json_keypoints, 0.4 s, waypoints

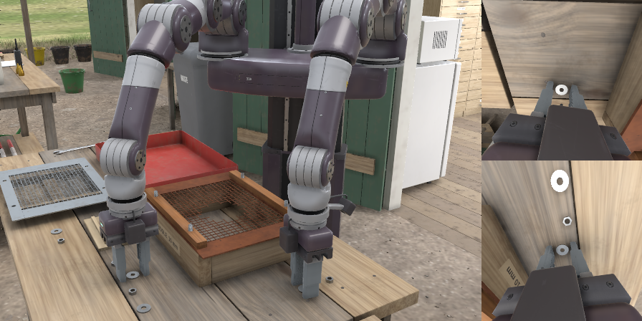R 571 -209 12, 1 0 -100, 71 -70 1, 34. L 530 110 12, 1 0 -100, -81 -59 -1, 34. Base. Camera 1310 211 532, -90 -26 -34, -27 96 0
{"right": {"points": [569.5, -208.9, 132.2, 551.4, -189.8, 12.1, 589.7, -227.7, 12.4]}, "left": {"points": [529.2, 109.4, 132.2, 508.7, 93.6, 12.0, 551.9, 125.4, 12.5]}, "base": [0.0, 0.0, 0.000]}

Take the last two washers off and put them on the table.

{"right": {"points": [569.8, -209.5, 170.8, 552.6, -191.6, 50.6, 588.7, -227.3, 50.9]}, "left": {"points": [529.0, 109.2, 170.1, 508.1, 95.7, 50.0, 551.4, 122.4, 50.2]}, "base": [0.0, -0.1, 0.000]}
